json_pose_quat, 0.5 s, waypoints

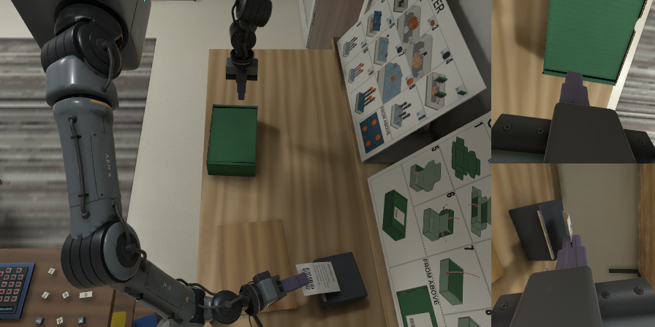R 468 -531 926, 90 35 -26, 26 5 97, 0. L 324 50 941, -1 -17 -99, -100 5 0, 0. Base. Camera 316 -733 1831, 2 51 -86, 100 -1 1
{"right": {"position": [0.468, -0.531, 0.926], "rotation": [0.331, 0.462, 0.644, 0.513], "gripper": 0.000}, "left": {"position": [0.324, 0.050, 0.941], "rotation": [0.063, 0.686, -0.723, 0.058], "gripper": 0.000}, "base": [0.000, 0.000, 0.000]}

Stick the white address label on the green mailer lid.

{"right": {"position": [0.406, -0.457, 0.928], "rotation": [0.343, 0.478, 0.633, 0.503]}}
